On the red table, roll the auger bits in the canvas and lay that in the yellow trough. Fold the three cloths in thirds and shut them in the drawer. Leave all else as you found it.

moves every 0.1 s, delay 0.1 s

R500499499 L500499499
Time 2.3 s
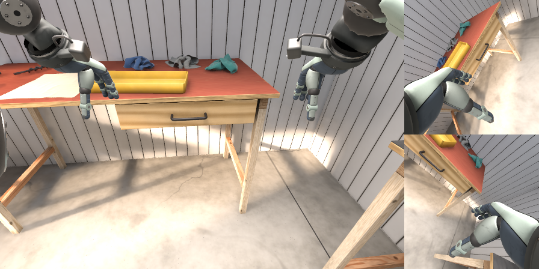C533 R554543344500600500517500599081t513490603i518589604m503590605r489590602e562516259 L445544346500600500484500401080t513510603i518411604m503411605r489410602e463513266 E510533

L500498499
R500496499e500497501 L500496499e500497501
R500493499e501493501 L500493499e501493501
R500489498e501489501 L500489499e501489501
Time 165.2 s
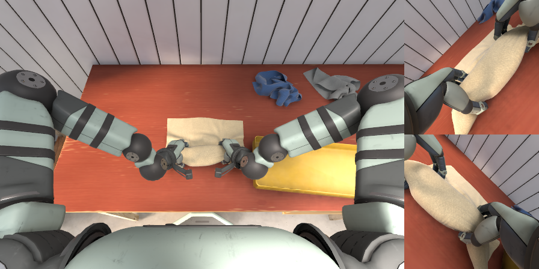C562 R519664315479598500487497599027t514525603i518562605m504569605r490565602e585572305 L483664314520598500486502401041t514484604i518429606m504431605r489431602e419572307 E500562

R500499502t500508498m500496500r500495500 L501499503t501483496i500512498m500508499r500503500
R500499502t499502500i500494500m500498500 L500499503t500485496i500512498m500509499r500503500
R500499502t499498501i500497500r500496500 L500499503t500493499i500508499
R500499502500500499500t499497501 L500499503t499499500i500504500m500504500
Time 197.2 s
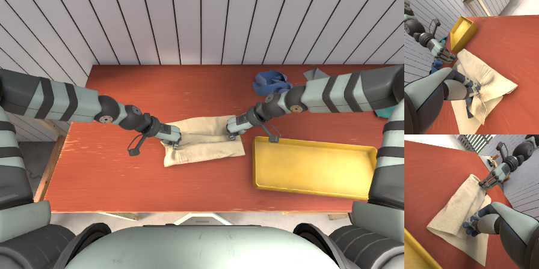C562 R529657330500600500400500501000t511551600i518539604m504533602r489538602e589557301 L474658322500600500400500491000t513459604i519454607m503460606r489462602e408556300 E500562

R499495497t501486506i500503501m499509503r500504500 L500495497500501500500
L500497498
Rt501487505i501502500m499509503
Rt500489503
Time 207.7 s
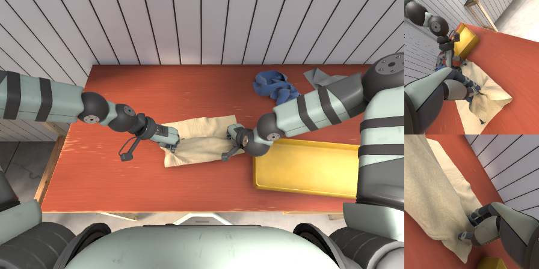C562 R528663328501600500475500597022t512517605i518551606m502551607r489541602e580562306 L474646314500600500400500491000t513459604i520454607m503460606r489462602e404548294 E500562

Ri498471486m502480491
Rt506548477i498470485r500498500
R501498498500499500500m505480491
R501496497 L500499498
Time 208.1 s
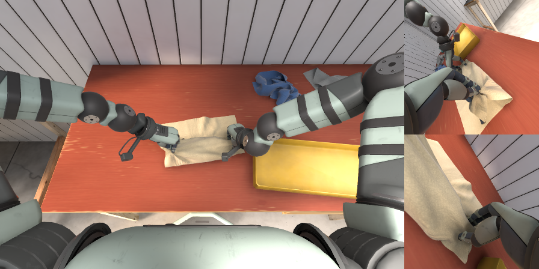C562 R528662328501600500474500597021t512517605i518551607m502551608r489538602e581561306 L474646314500600500400500491000t513459604i520454607m503460606r489462602e404548294 E500562

R500493496500498501500i498469485m502479490 L500498497
R500490495501497501500i498468485 L500498496
R500488495501497500500t506549476m503479489 L500498496
R500488494500497500500i497467484 L501498496
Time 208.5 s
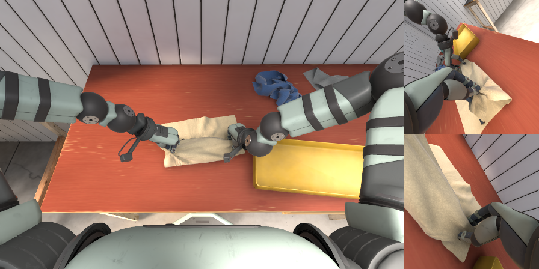C562 R528659327500600501472499596021t514517605i518551608m503550608r489538602e582559305 L474646313500600500400500491000t513459604i520454607m503460606r489462602e403548294 E500562

R500488494500497500500m501478489 L500498497
R500489495500497500500 L500498497
R500490495500497500500 L500499496
R500490495500497501500m501479489 L501499496
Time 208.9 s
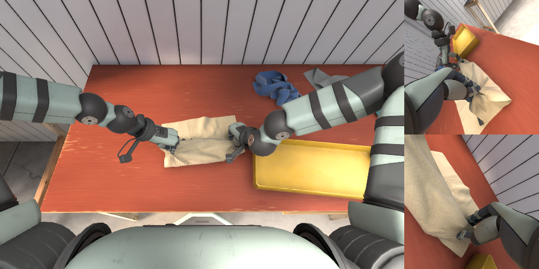C562 R528655325500600501468500595021t515516605i518550607m504548608r489538602e584555303 L474645312500600500400500491000t513459604i520454607m503460606r489462602e403548293 E500562

R501491496t504551475
R501493497i496467483 L501498498
R500496497500499500500
hold
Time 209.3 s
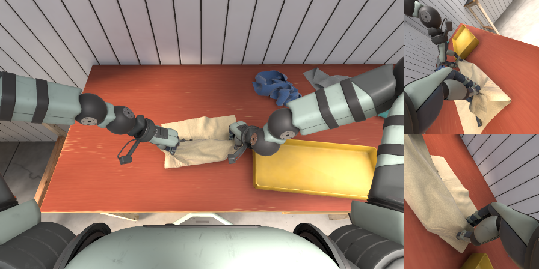C562 R528653324500600501466499594021t516515606i518550607m503547608r489538602e585553302 L474645312500600500400500491000t513459604i520454607m503460606r489462602e403547293 E500562

hold
hold
R500502500
R500505501
R500508501499501500500
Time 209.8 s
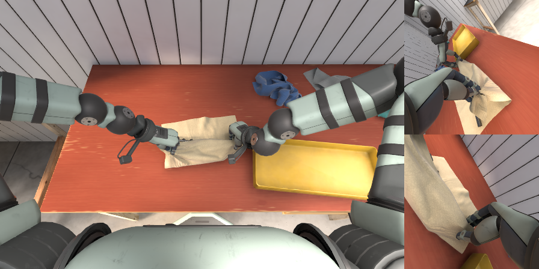C562 R528653324500600501466499594021t516515606i519550607m503547608r489538602e585554303 L474645312500600500400500491000t513459604i520454607m503460606r489462602e403547293 E500562

R500510502
R499511502500502500500
R499512502m502479489
R500511502500501500500
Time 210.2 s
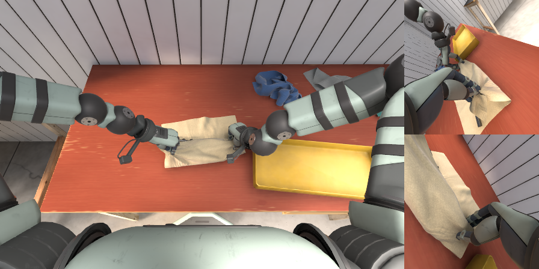C562 R528658325500600500468500595021t516515606i519550607m502548608r489538602e583558304 L474645312500600500400500491000t513459604i520454607m503460606r489462602e403547293 E500562

R500509501500501500500
R500507501500501500500e499508502
R500505500e501508501
hold
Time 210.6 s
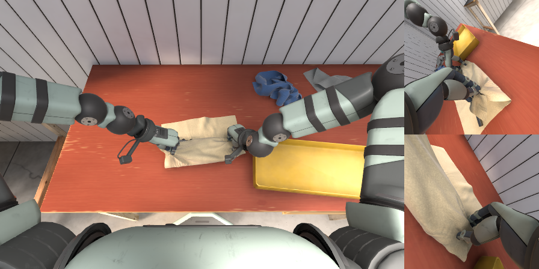C562 R528662327500600500469500595020t516516606i519550608m503547609r489538602e583561305 L474645312500600500400500491000t513459604i520454607m503460606r489462602e403547293 E500562

hold
R500499499
hold
hold
hold
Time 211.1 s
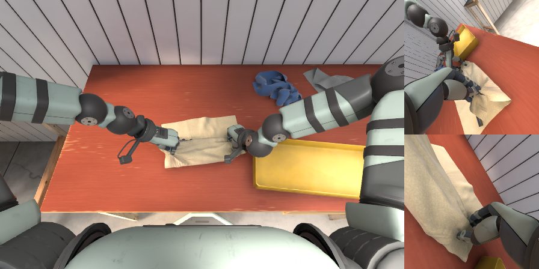C562 R528662327500600500469500595020t515516606i519550608m503547609r489538602e583561305 L474645312500600500400500491000t513459604i520454607m503460606r489462602e403547293 E500562

Rt503548478
Rt502544481i497474488m501486492r500505501
Rt499524494i499494497m500503497r499518502
Rt497498499i500516499m499517497r499531501
Rt497491499i499518498m499519498r499527499
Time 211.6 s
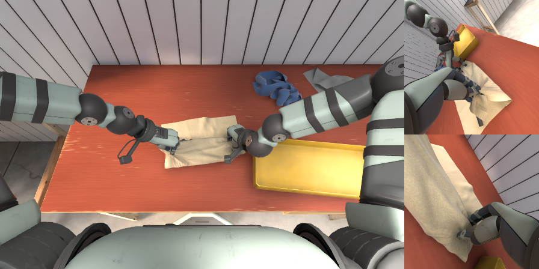C562 R528662327500600500469500595022t515520605i519555607m504554607r488553604e583561305 L474645312500600500400500491000t513459604i520454607m503460606r489462602e403547293 E500562

Rt498486499i500518497m499516498r501517498
Rt499490500i499511498m500511499r502507498
Rt500496500i500504499m500505499
hold
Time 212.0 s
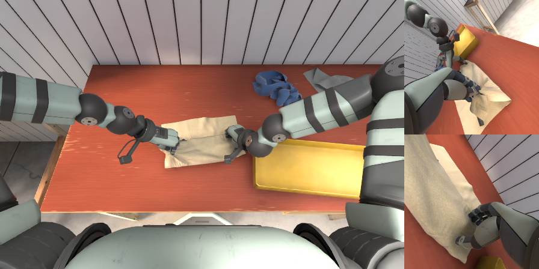C562 R528662327500600500469500595051t512507605i518572605m503571605r490570602e583561305 L474645312500600500400500491000t513459604i520454607m503460606r489462602e403547293 E500562

Rt500501500
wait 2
R501497500
R501494500
R501489500
R501486500500499500500
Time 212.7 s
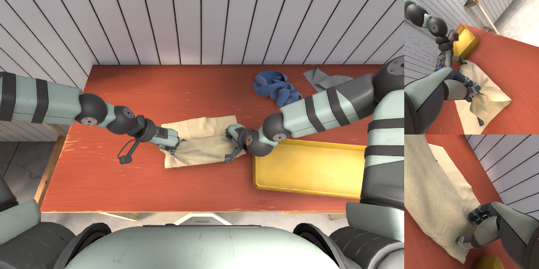C562 R528660327500600500469500595051t513508605i518571605m504571605r490571602e584559304 L474645312500600500400500491000t513459604i520454607m503460606r489462602e403547293 E500562

R501485500
R501485501500499500500
R501485501501499500500
R501487500
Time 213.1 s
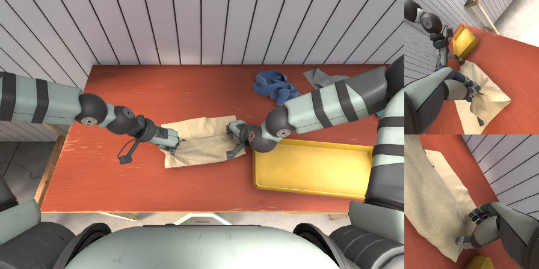C562 R528654328500600500468500595051t513508605i518571605m504571605r490571602e585554303 L474645312500600500400500491000t513459604i520454607m503460606r489462602e403547293 E500562

R501490500500499499500
R501492500
hold
hold
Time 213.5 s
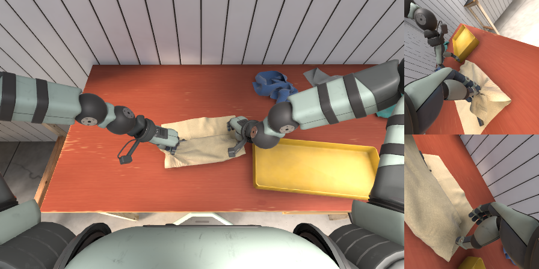C562 R529650328500600500467500594051t513508605i518571605m504571605r490571602e585551302 L474645312500600500400500491000t513459604i520454607m503460606r489462602e403547293 E500562

hold
R500498500500498500500 L501499495
R501496501500496500500 L502499491
R502495502501494500500 L502499486
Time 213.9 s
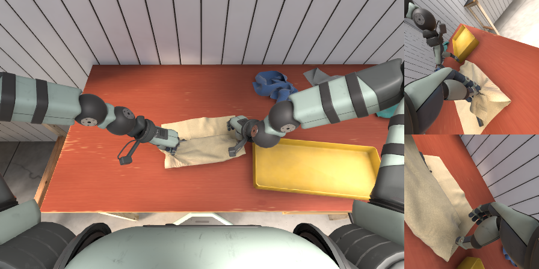C562 R529650328501600500464500593051t513508605i518571605m504571605r490571602e586551301 L475645310500600500400500491000t513459604i520454607m503460606r489462602e403547293 E500562

R502494502501493501500 L503500484500501500500
R503494502500493500500 L504500482
R503494503500493500500 L504501482
R502494503500493500500 L503503482
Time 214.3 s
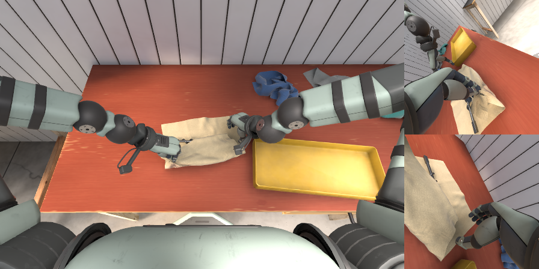C562 R530648330500600500455500589051t513508605i518571605m504571605r490571602e591550298 L476645304500600500400500492000t513459604i520454607m503460606r489462602e402547293 E500562

R502493503500492500500 L502504482
R502493503500492500500 L502505483
R502493503500492500500 L502505483
R503494502500493500500 L502506483
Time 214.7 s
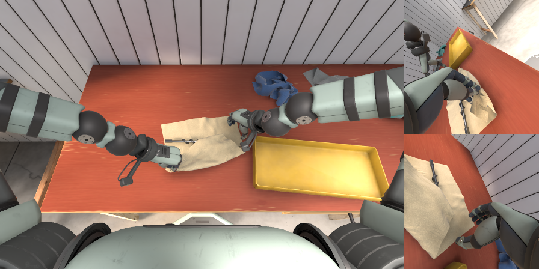C562 R530645331500600500445500584051t513508605i518571605m504571605r490571602e594549295 L477647297500600500400500492000t513459604i520454607m503460606r489462602e402550294 E500562

R503494503500493500500 L501507483
R502494503500493500500 L501507484
R502493503500492500500 L501507484
R502493502500492501500 L501508484
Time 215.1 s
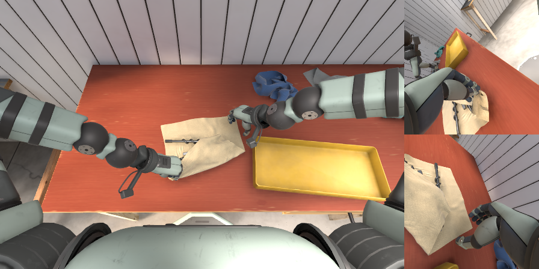C562 R531643333500600500436500577051t513508605i518571605m504571605r490571602e596548293 L477650291500600500400500492000t513459604i520454607m503460606r489462602e402553295 E500562

R502494502501493500500e508502495 L501509485
R502494502501493500500e506502496 L500510485
R502494503500493500500 L500511486
R502494503500493500500 L500511488
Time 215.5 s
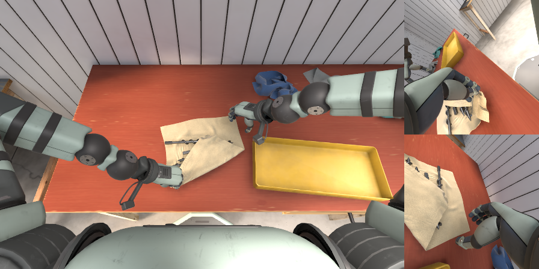C562 R532640334499600501429499570051t513508605i518571605m504571605r490571602e599548291 L477655285500600500400500492000t512459604i520454607m503460606r489462602e402559296 E500562

R502495502500494500500 L500510489
R501496501500495500500 L499508492
R501496500500497500500 L500505494
R501498500500498500500 L500503496
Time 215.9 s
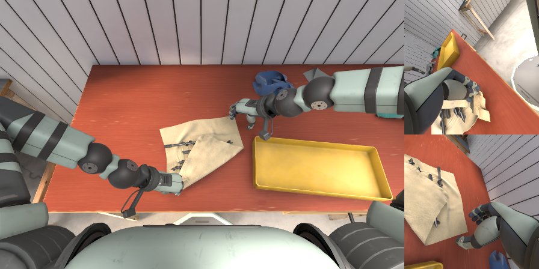C562 R533639335500600500424499565051t513508605i518571605m504571605r490571602e599547290 L478658282500600500400500492000t512459604i520454607m503460606r489462602e402563297 E500562

R500499499
hold
hold
R494501499500496500500t500502500i500497500m500498500r500498500
R487503499500492500500t500504500m500499500r500497500
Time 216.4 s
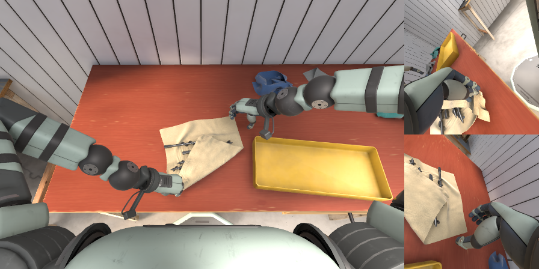C562 R533639335499600500423499564050t513508605i518571605m504571605r490571602e599547291 L478659282500600500400500492000t512459604i520454607m503460606r489462602e402564297 E500562

R480505499500488500500t501518498i499490500m500495499
R476506499500485500500t500502500i500498501m500498500
R474506499500483500500t500498500
R474506499500483500500i500503500
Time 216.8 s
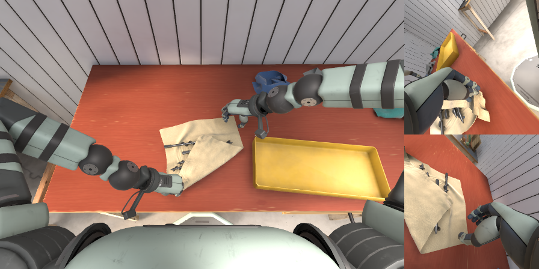C562 R524641335500600500412500548037t513517604i518565605m504568605r490568602e592549297 L478659282500600500400500492000t512459604i520454607m503460606r489462602e402564297 E500562

R474506499500483500500
R474507499500483500500
R474507499501483500500
R475509499500483500500
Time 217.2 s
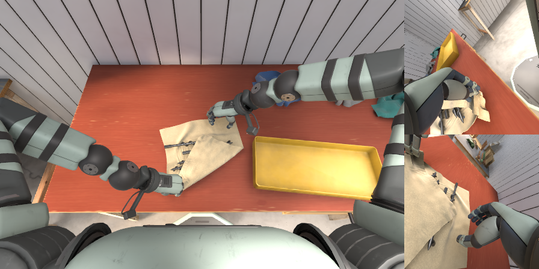C562 R514644336500600500403500526044t513511604i518567605m504568605r490568602e582551303 L478659282500600500400500492000t512459604i520454607m503460606r489462602e402564297 E500562

R478512499500484500500
R483515499500487500500
R489515498500490500500
R493512498501493500500
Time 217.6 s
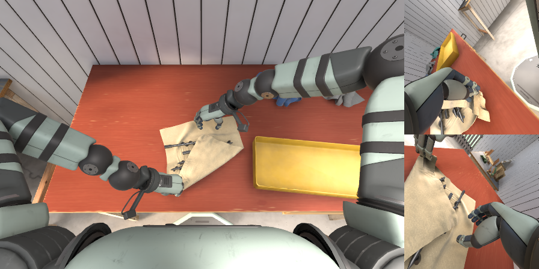C562 R506650336500600500400500505044t513511604i518567605m504568605r490568602e573555307 L478659282500600500400500492000t512459604i520454607m503460606r489462602e402564297 E500562

R497507498
hold
hold
hold
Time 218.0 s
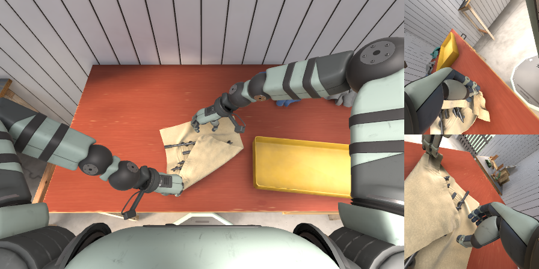C562 R504652336500600500400500500044t513511604i518567605m504568605r490568602e571557308 L478659282500600500400500492000t512459604i520454607m503460606r489462602e402564297 E500562

R500501499
R500503499
R500505499
R500505499
R500505498e502508501
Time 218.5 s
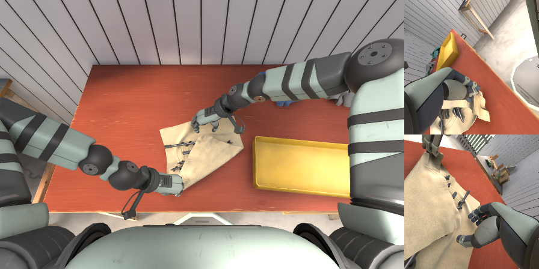C562 R504654336500600500400500500044t513511604i518567605m504568605r490568602e571558309 L478659282500600500400500492000t512459604i520454607m503460606r489462602e402564297 E500562

R500505498
R500505499
R500505499
R500506498499500500500
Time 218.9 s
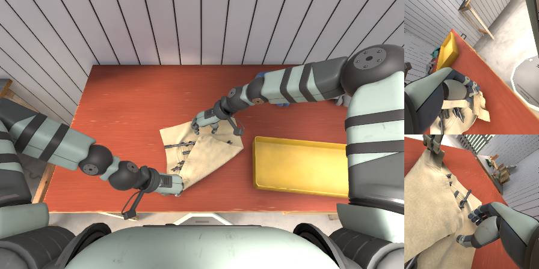C562 R504656336500600500400500500044t513511604i518567605m504568605r490568602e571561309 L478659282500600500400500492000t512459604i520454607m503460606r489462602e402564297 E500562

R500506498
R500505498
R500505499
R500505499
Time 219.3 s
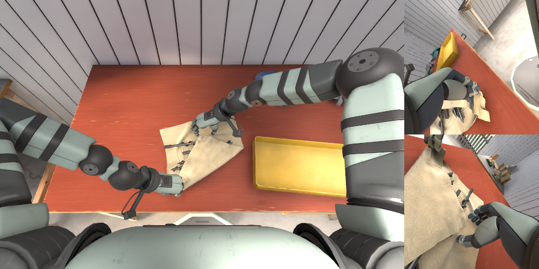C562 R504659335500600499400500500044t513511604i518567605m504568605r490568602e570563309 L478659282500600500400500492000t512459604i520454607m503460606r489462602e402564297 E500562

R500505498
R499505498
R499505498
R500504499
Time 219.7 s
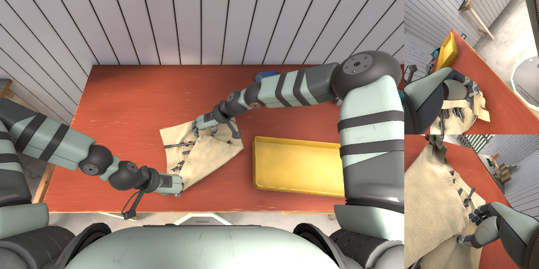C562 R503662335500600499400500500044t513511604i518567605m504568605r490568602e570565310 L478659282500600500400500492000t512459604i520454607m503460606r489462602e402564297 E500562

hold
hold
hold
R500499498t500502500i500499500m500499500r500499500
Rt500505500i500496500m500495500r500496500
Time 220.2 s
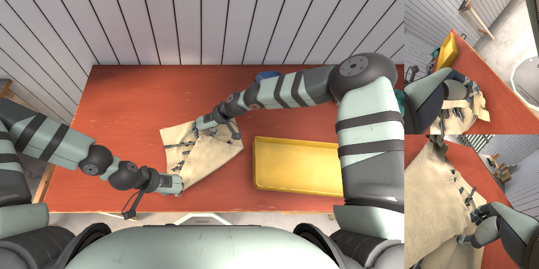C562 R503662335500600499400500500043t513512604i518567605m504568605r490568602e569565310 L478659282500600500400500492000t512459604i520454607m503460606r489462602e402564297 E500562

R500499498501500501500t500505500i500495500r500495500
R500499498t500505500i500495500m500495500r500495500
R500499498t500504500i500495500m500495500r500495500
R500499498t500504500i500495500m500495500r500495500
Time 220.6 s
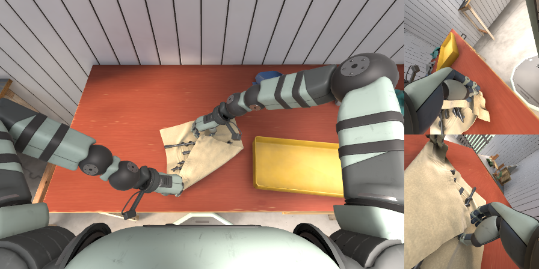C562 R503662335500600500400500500032t513517604i517561605m504562605r490562602e570565310 L478659282500600500400500492000t512459604i520454607m503460606r489462602e402564297 E500562

Rt500504500i500495500m500495500r500495500
Rt500504500i500495500m500495500r500495500
Rt500504500i500495500m500495500r500495500
Rt500504500i500495500m500495500r499495500
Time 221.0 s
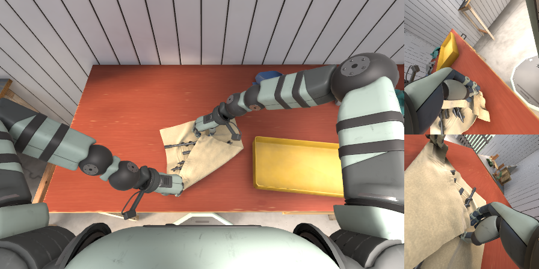C562 R503662335500600500400500500022t513521605i517555605m504556605r490556602e570565310 L478659282500600500400500492000t512459604i520454607m503460606r489462602e402564297 E500562

Rt500504500i500495500m500495500r499495500
Rt500504500i500495500m500495500r500495500
Rt500505500i500495500m500495500r500495500
Rt500505500i500495500m500495500r500495500
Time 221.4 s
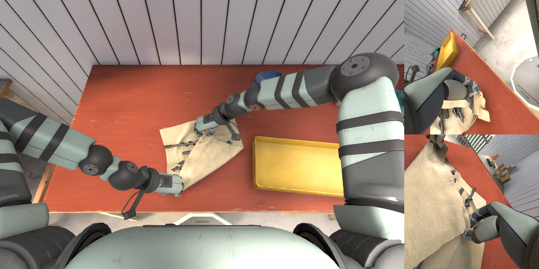C562 R503662335500600500400500500011t513526605i517550605m504550605r489550602e570565310 L478659282500600500400500492000t512459604i520454607m503460606r489462602e402564297 E500562

Rt500505500i500495500m500495500r500495500
Rt500505500i500494500m500495500r500495500
Rt500505500i500494500m500495500r500495500
Rt500505500i500494499m500495500r500495500
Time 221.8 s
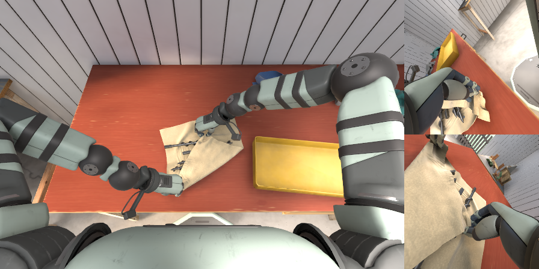C562 R503662335500600500400500500000t513532605i518544606m504544606r489544602e570565310 L478659282500600500400500492000t512459604i520454607m503460606r489462602e402564297 E500562

Rt500505500i500494498m500495500r500495500
Rt500506500m500495500r500495500
Rt500507499
Rt501511497i499496499m500497498
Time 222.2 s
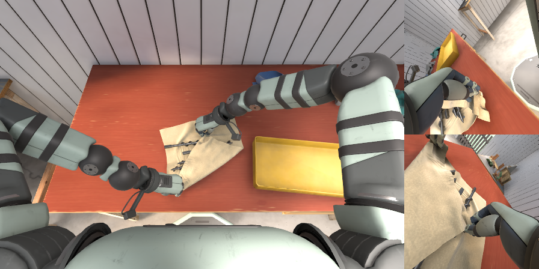C562 R503662335500600500400500500000t512534606i518540605m504539606r489538602e570565310 L478659282500600500400500492000t512459604i520454607m503460606r489462602e402564297 E500562

Rt503524489i498488494m501493495
R501497498t503526488i498485493m501492495
R501494498t503521490i498488494m500493496
R502491498
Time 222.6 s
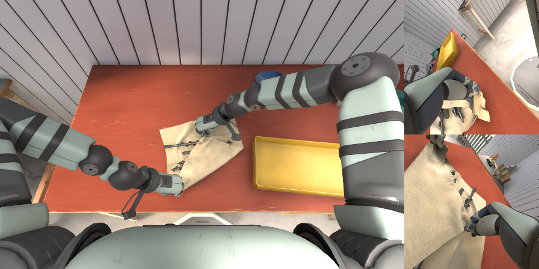C562 R503661334500600500400500500000t511539604i518540605m503539606r489538602e570564310 L478659282500600500400500492000t512459604i520454607m503460606r489462602e402564297 E500562

R502488497t503519492
R503487495t503519491
R504487493500500499500t503520491
R505488493t503521490i496488494m500492496
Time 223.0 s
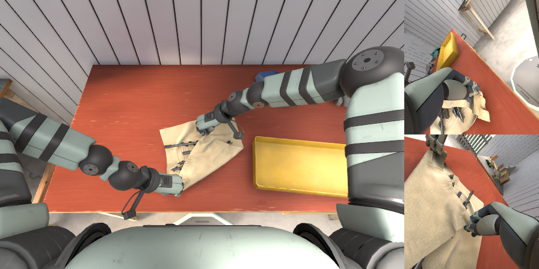C562 R504657333500600500400500500000t512539604i520539605m504540606r489538602e572560309 L478659282500600500400500492000t512459604i520454607m503460606r489462602e402564297 E500562

R505489492
R505490492t503522489i496487494
R504491493i496486493m500491495
R503493494t504523488
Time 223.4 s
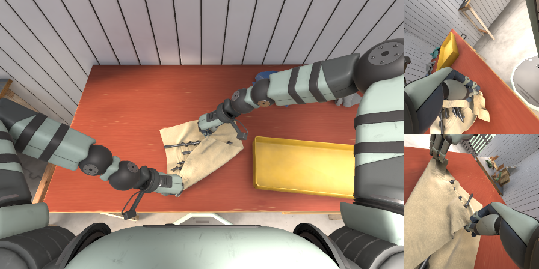C562 R506653330500600500400500500000t512540604i519540605m504540606r489538602e575556307 L478659282500600500400500492000t512459604i520454607m503460606r489462602e402564297 E500562

R503494495t504524488i497485493
R502496497t505525487
R501498498i497485492m502491495
Rt506525487i498485492
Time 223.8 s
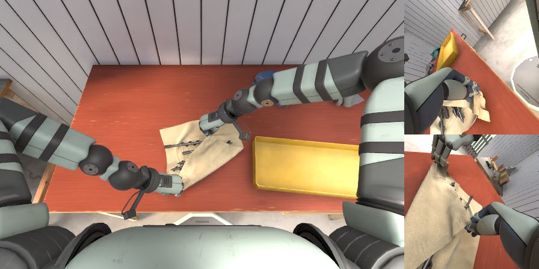C562 R507651329500600500400500500000t511541604i518538604m502539606r489538602e576555306 L478659282500600500400500492000t512459604i520454607m503460606r489462602e402564297 E500562

Rt506526486i498485492
Rt505527485i497484491m501490494
R501498497m501489494
R504495493499500500500t506528484i497483491
R508491489498500500500t505528483m501489493
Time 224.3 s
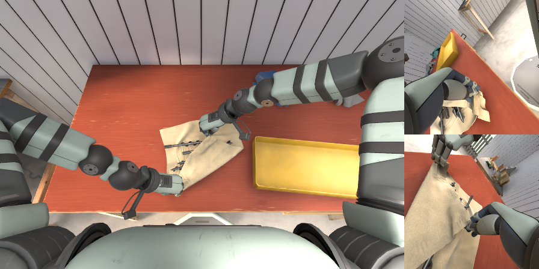C562 R507651329500600500400500500000t511541604i518538604m504540606r489538602e576554306 L478659282500600500400500492000t513459604i520454607m503460606r489462602e402564297 E500562

R511486485497500501500t506529483i497482490m501488493
R513484482496500501500t506529482
R514485480496500500500t506530481i497482489
R514487479496500500500i497481489
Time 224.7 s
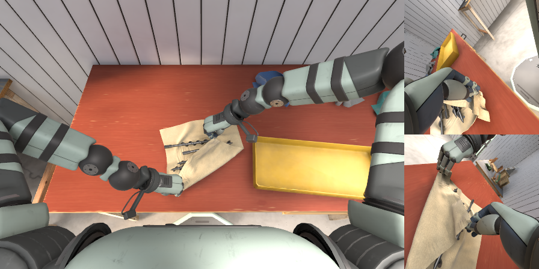C562 R511645322499600495400499500000t511542603i518538604m503539606r489538602e582549302 L478659282500600500400500492000t512459604i520454607m503460606r489462602e402564297 E500562

R514489479497500500500t506531480m502488493e517494489
R514491478497500500500m502487492e517496489
R515494477497500500500t507532479i497480488e516496489
R515496476497500500500t507532478e515496489
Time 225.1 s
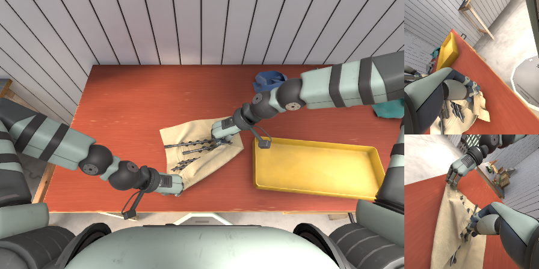C562 R517641314499600491400499500000t511543603i518538604m503539606r489538602e590546297 L478659282500600500400500492000t512459604i520454607m503460606r489462602e402564297 E500562

R515498475497500499500t508534476i496478486e515498489
R514498476497500499500m502487492
R514500476497500500500
R513502476496500500500t502490503i500505502m501503500r500504500
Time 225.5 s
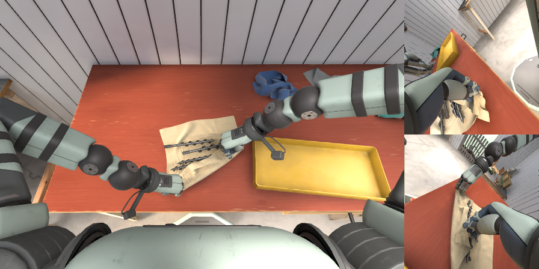C562 R523640304500599487400500501000t511547601i518537603m503539606r489538602e596545292 L478659282500600500400500492000t512459604i520454607m503460606r489462602e402564297 E500562

R513505476496500500500t501490503i500505502
R513507477496500500500t501490504i500505501m500502499
R512510477496500500500t500492503i500501500
R511511476496500500500t500492502
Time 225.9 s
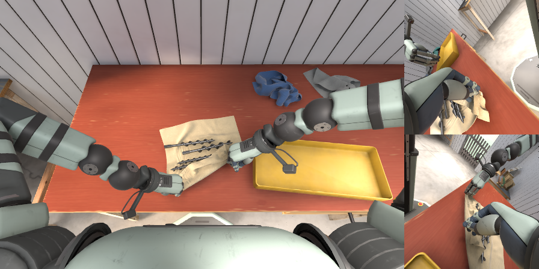C562 R528643294499598481400499501000t512544603i518541605m503541606r489541602e601548289 L478659282500600500400500492000t512459604i520454607m503460606r489462602e402564297 E500562

R511512477496500500500t499492501i501501500m500501500
R510513477496500500500
R509515478497500499500i501502501
R508516480498499499500t498495501m500501500
